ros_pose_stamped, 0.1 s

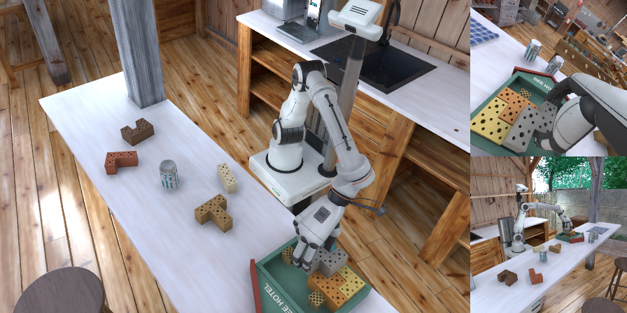R 388 533 121, -1 4 -100, 100 7 0, 73, tips 21 19 177, 33 113 178, 9 113 177, -15 61 79, -31 59 72. Base. Camera 951 930 1133, -41 -61 -69, -84 55 1
pose: {position: {x: 0.3883, y: 0.5328, z: 0.1210}, orientation: {x: -0.682, y: -0.731, z: -0.012, w: 0.016}}
gripper: {position: 0.0725}
thumb: {thumb_x: 0.0208, thumb_y: 0.0188, thumb_z: 0.1765}
index: {index_x: 0.0332, index_y: 0.1126, index_z: 0.1781}
middle: {middle_x: 0.0086, middle_y: 0.1127, middle_z: 0.1775}
ring: {ring_x: -0.0148, ring_y: 0.0610, ring_z: 0.0794}
little: {little_x: -0.0313, little_y: 0.0594, little_z: 0.0720}
base: {forward: 0.0000, left: 0.0000, turn_left: 0.000}

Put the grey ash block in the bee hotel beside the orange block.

pose: {position: {x: 0.3895, y: 0.5335, z: 0.1101}, orientation: {x: -0.682, y: -0.731, z: -0.012, w: 0.016}}
gripper: {position: 0.0577}
thumb: {thumb_x: 0.0226, thumb_y: 0.0528, thumb_z: 0.1705}
index: {index_x: 0.0318, index_y: 0.0956, index_z: 0.1760}
middle: {middle_x: 0.0081, middle_y: 0.0956, middle_z: 0.1735}
ring: {ring_x: -0.0151, ring_y: 0.0615, ring_z: 0.0790}
little: {little_x: -0.0304, little_y: 0.0589, little_z: 0.0721}
base: {forward: 0.0000, left: 0.0001, turn_left: 0.000}
